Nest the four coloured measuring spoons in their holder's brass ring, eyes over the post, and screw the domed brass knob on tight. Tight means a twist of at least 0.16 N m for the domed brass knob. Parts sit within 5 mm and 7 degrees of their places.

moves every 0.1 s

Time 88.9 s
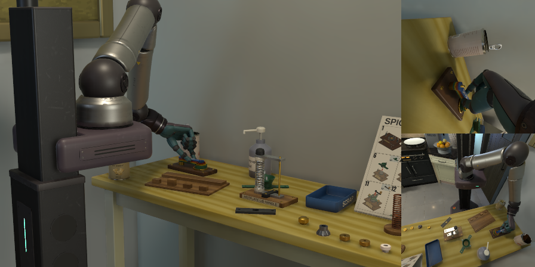C511 R492618735553577465564491576003t515533624i516558626m507545565r490542558l478541552e460500692

hold
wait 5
Rt501504499i501496498
R500498499t500499500i500499500
Rt500498500i500502500
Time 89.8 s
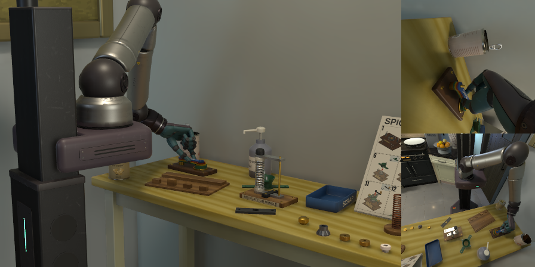C511 R492618735553577465564491576005t515532625i516559626m507545565r490542558l478541552e460500692

R500497499t500496500i499504500
R500492498t500490500i499512499m500500502r500500502l500500502
R500484498t500487500i499515499m500499505r500499504
R500468499t500492500i500511500m500500504l501498505
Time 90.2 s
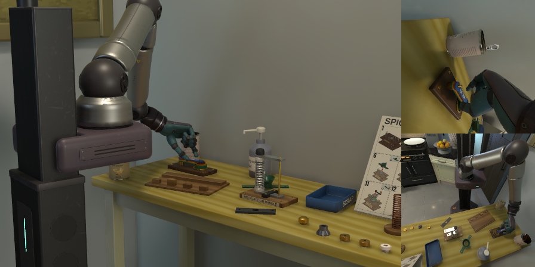C511 R492615735553577465564491576021t515522625i515571625m507544568r490541560l478541554e460498691

R500453499m499499506r500500504
R500440499m499499505r500501503l500499504
R501433496i500499500m500499505r500500502l500500502
R506433487502503500500m500500502r500500502l500500502
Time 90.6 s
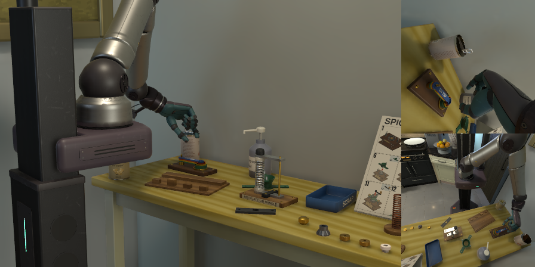C511 R492598735553577465564491576023t515520624i515574626m506543573r490541564l478539558e459487683

R513440475503507501500
R522457459506511502500m500500501r500499501
R530475446508515503500r500499501
R535489438509517503500
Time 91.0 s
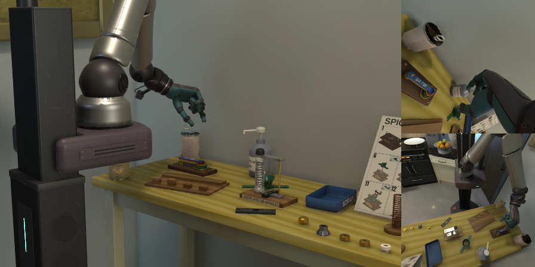C511 R499585723547581464573488568023t515520625i515573626m506543574r490540565l479539559e460475669

R537496434510518503500
R537498432510518503500
R537499431510519504500
R537499431510519504500
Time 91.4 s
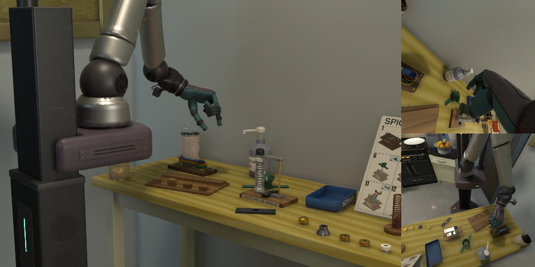C511 R510584702537586465585484550022t515520625i515573626m506543574r490540566l479539559e463468659

R538499431510519504500
R537499432510519503500
R537499431510519503500
R537499431510519503500
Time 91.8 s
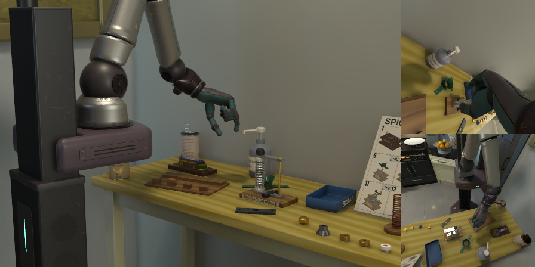C511 R521585682527591468594483530022t515520625i515573626m506543574r490540566l479539559e464464649

R537499431510518504500
R537499431510518504500
R537499430510518504500
R537499430511519503500
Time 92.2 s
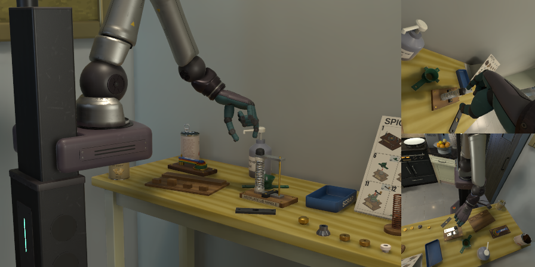C511 R532585661517595474598485510022t515520625i515573626m506543574r490540566l479539559e465462640

R537499430510519503500
R536499431510519503500
R537499431510518503500
R536500431510518503500
